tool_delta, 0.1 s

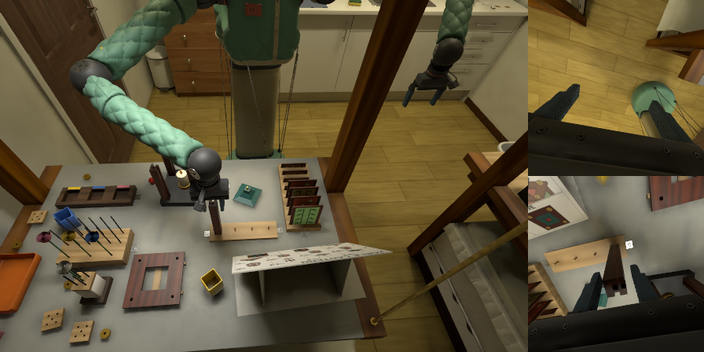R -138 756 479, 0 100 0, -100 0 -8, 46. L 649 653 927, 0 100 0, -99 0 -13, 110. Base. Camera 937, 3 78 63, 100 -3 0

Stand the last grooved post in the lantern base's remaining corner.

R500500500500500500464 L500500500 B500500500
